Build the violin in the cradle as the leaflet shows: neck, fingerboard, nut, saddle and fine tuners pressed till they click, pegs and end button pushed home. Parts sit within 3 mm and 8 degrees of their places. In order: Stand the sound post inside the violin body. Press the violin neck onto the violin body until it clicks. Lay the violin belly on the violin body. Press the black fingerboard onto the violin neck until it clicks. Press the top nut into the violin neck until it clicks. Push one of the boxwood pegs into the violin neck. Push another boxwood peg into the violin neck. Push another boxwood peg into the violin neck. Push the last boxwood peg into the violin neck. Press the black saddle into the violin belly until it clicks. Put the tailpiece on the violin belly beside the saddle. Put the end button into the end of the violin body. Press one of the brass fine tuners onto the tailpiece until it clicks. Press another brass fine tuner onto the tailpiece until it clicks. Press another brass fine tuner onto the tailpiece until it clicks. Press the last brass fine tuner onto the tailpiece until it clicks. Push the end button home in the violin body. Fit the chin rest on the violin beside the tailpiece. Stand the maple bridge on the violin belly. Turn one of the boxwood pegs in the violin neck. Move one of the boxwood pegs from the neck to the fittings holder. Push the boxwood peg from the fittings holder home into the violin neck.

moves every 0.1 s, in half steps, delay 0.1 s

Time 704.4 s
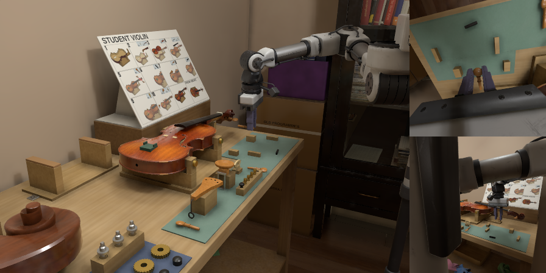C519 R539598564504600506457507410020e624526581

R475492574499496503500
R480498551
R486502531
R492502515500500500500
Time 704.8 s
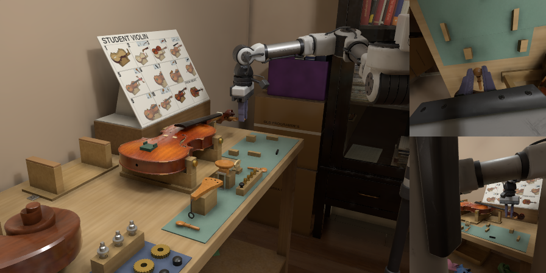C519 R533595579502600505459505409020e622528581

hold
hold
hold
hold
R495500503
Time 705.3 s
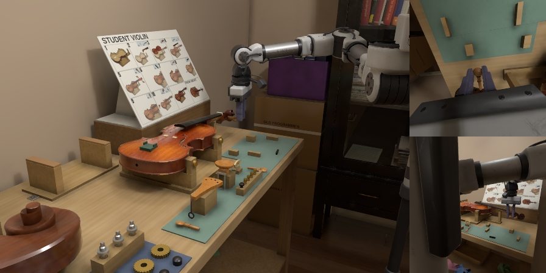C519 R532596581502600505459505409020e621528582

R487500506
R487500506
R492500506
hold
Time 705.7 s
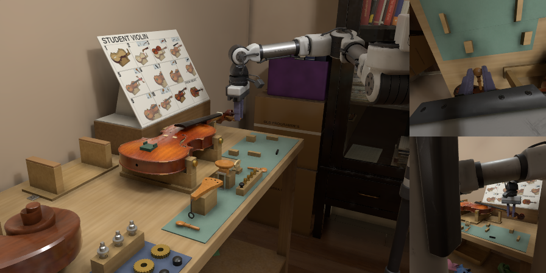C519 R530596582503600505459505409020e619529582

hold
hold
R487500506
R477500513
R476500514
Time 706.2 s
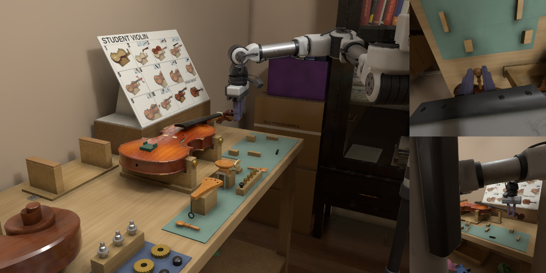C519 R529596583502600505459505409020e618529582

R479500512501500502510
R487500506501500502505
R497500504500500500500
hold
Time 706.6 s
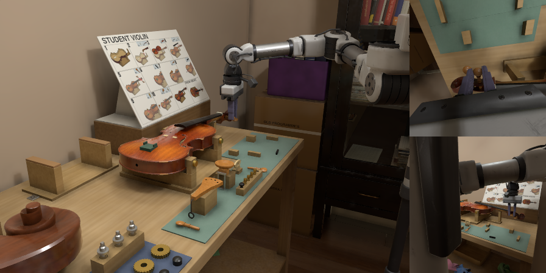C519 R525596585502600505459505409020e614529582

hold
hold
R500500500
hold
